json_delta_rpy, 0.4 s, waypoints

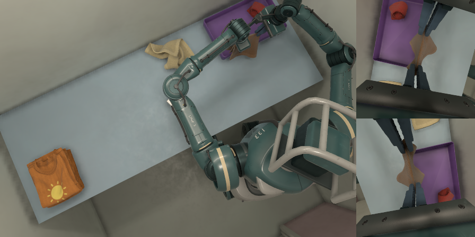R 538 -120 1009, 6 23 -97, 97 20 11, 5. L 518 -24 1010, 15 -27 -95, -97 -20 -10, 7. Base. Camera 129 351 2061, 13 -4 -99, -25 -97 0

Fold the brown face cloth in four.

{"right": {"position": {"x": -15.8, "y": -3.3, "z": -43.8}, "rotation": {"roll": -1.7, "pitch": 6.6, "yaw": 0.3}}, "left": {"position": {"x": -16.1, "y": -4.0, "z": -44.8}, "rotation": {"roll": -1.3, "pitch": 6.6, "yaw": 0.0}, "grip": 0.05}, "base": {"forward": 0.0, "left": 0.1, "turn_left": 0.0}}
